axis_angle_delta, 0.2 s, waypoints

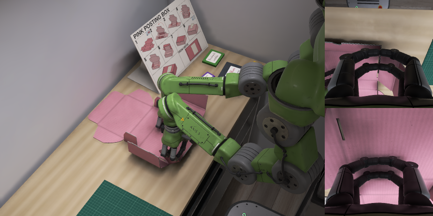R 540 -44 -2, 2 0 -100, 1 100 0, 0, tips 18 -5 128, 18 5 128, -18 5 128, -18 -5 129. L 418 116 79, -8 0 -100, 1 100 0, 0, tips 18 8 130, 18 -5 130, -18 -6 128, -18 6 128. Base. Camera 24 890 1287, 34 -58 -74, -87 -50 0

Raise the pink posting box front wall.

right position: -0.6 -0.2 -1.5; rotation: -0.33 0.93 0.17 0.9; gripper: 0.0; thumb: 0.0 1.6 -1.1; index: 0.0 -2.5 -1.8; middle: 0.0 -2.5 -1.9; ring: 0.0 2.6 -1.9
left position: 2.5 0.0 -0.5; rotation: -0.01 1.00 0.02 5.0; thumb: 0.0 -0.1 -0.1; index: 0.0 0.2 -0.1; middle: 0.0 0.1 0.1; ring: 0.0 0.0 0.1
